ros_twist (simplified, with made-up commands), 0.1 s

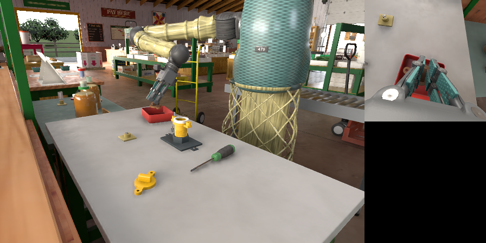R 543 -385 95, 44 -34 -83, -61 -79 0, 12. Camera 1374 209 331, -84 -45 -32, -48 88 2

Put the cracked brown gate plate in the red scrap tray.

twist: {linear: {x: -0.039, y: 0.021, z: -0.024}, angular: {x: -0.04, y: 0.00, z: 0.04}}
gripper: {position: 0.007}
